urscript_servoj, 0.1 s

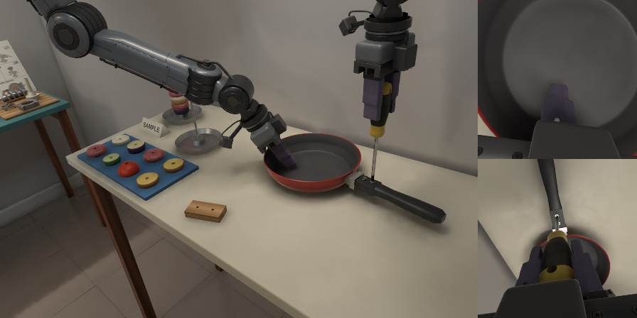R joints 89 40 -128 86 -52 2 -137, 497 -308 203, -1 0 -100, -100 -6 1, 33. L joints 13 -7 -44 54 -2 -37 7, 455 -103 21, 39 -33 -86, -65 -76 0, 0. Torso joints 693. Base. Camera -15 -672 475, 43 74 -51, 82 -56 -12
servoj([1.5559, 0.6935, -2.2254, 1.4964, -0.9110, 0.0388, -2.3852]) # right
rq_move(166) # right
servoj([0.2251, -0.1153, -0.7738, 0.9446, -0.0335, -0.6491, 0.1193]) # left
rq_move(255) # left
set_torso([0.693])
set_base([0.000, 0.000, 0.0000])

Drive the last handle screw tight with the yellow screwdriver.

servoj([1.5483, 0.6894, -2.2272, 1.4887, -0.9043, 0.0381, -2.3956]) # right
rq_move(193) # right
servoj([0.2261, -0.1176, -0.7741, 0.9273, -0.0332, -0.6440, 0.1195]) # left
set_base([0.000, 0.000, 0.0004])
